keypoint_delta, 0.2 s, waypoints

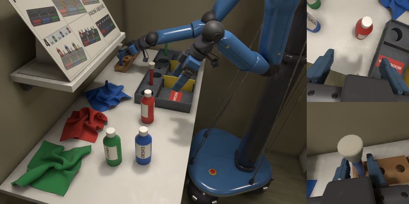R -175 597 1211, -82 53 21, 25 0 97, 36. L 103 470 742, -47 88 4, 8 0 100, 94. Base. Camera 704, 2 62 79, 100 -3 0

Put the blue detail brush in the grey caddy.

R500500499 L500500500 B500500500
